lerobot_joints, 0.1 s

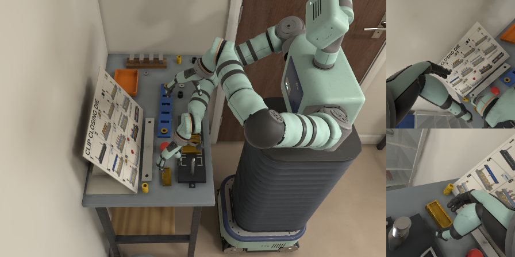R joints 66 11 -68 72 53 -66 78, 509 123 57, -7 15 -99, 93 38 -1, 50, tips 13 9 105, 20 71 105, 5 71 105. L joints 119 54 -83 111 112 -96 115, 465 54 391, 0 0 -100, -100 0 0, 81, tips 13 10 103, 18 -89 104, 3 -90 105. Torso joints 287. Base. Camera 511 822 1195, -7 -61 -79, -100 4 5
{"right_j1.pos": 65.5, "right_j2.pos": 10.6, "right_j3.pos": -68.2, "right_j4.pos": 71.9, "right_j5.pos": 52.8, "right_j6.pos": -66.4, "right_j7.pos": 78.4, "right_grip.pos": 62, "right_thumb_x.pos": 12.6, "right_thumb_y.pos": 8.5, "right_thumb_z.pos": 104.6, "right_index_x.pos": 19.6, "right_index_y.pos": 70.7, "right_index_z.pos": 105.1, "right_middle_x.pos": 4.9, "right_middle_y.pos": 70.7, "right_middle_z.pos": 105.4, "left_j1.pos": 118.7, "left_j2.pos": 53.7, "left_j3.pos": -83.2, "left_j4.pos": 111.4, "left_j5.pos": 111.5, "left_j6.pos": -96.4, "left_j7.pos": 114.6, "left_grip.pos": 100, "left_thumb_x.pos": 12.7, "left_thumb_y.pos": 10.3, "left_thumb_z.pos": 103.3, "left_index_x.pos": 17.8, "left_index_y.pos": -89.0, "left_index_z.pos": 104.3, "left_middle_x.pos": 3.4, "left_middle_y.pos": -89.5, "left_middle_z.pos": 105.2, "t1.pos": 287.0, "forward.pos": 0.0, "left.pos": 0.0, "turn_left.pos": 0.0}

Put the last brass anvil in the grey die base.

{"right_j1.pos": 65.0, "right_j2.pos": 6.2, "right_j3.pos": -66.9, "right_j4.pos": 66.9, "right_j5.pos": 47.2, "right_j6.pos": -69.2, "right_j7.pos": 88.2, "right_grip.pos": 62, "right_thumb_x.pos": 12.7, "right_thumb_y.pos": 8.2, "right_thumb_z.pos": 104.6, "right_index_x.pos": 19.6, "right_index_y.pos": 70.8, "right_index_z.pos": 105.1, "right_middle_x.pos": 4.9, "right_middle_y.pos": 70.9, "right_middle_z.pos": 105.5, "left_j1.pos": 118.7, "left_j2.pos": 53.7, "left_j3.pos": -83.2, "left_j4.pos": 111.4, "left_j5.pos": 111.5, "left_j6.pos": -96.3, "left_j7.pos": 114.6, "left_grip.pos": 100, "left_thumb_x.pos": 12.7, "left_thumb_y.pos": 10.3, "left_thumb_z.pos": 103.3, "left_index_x.pos": 17.8, "left_index_y.pos": -89.0, "left_index_z.pos": 104.3, "left_middle_x.pos": 3.4, "left_middle_y.pos": -89.5, "left_middle_z.pos": 105.2, "t1.pos": 287.0, "forward.pos": -0.2, "left.pos": 0.0, "turn_left.pos": 0.0}
